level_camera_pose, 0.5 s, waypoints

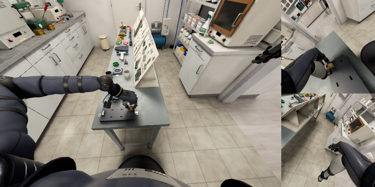R 411 179 248, 0 100 0, 10 0 99, 96, tips 15 -12 123, 21 106 124, 4 106 125, -13 107 122, -28 104 102. L -57 493 303, 0 100 0, -100 0 -7, 5, tips 15 -32 124, 16 -60 125, 7 -43 71, -10 -40 63, -21 -39 57. Base. Head 6 50. Camera 527, 0 77 64, 100 0 0
R603545312500600500510500599096t500500500i500500500m500500500r500500500l500500500 L486623326500600500400500493005t500500500i500500500m500500500r500500500l500500500 B500500500 E500500

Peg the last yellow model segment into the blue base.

L484611327500600500401500484000t501491498i501509497m500500495r500500496l500499497 E499499
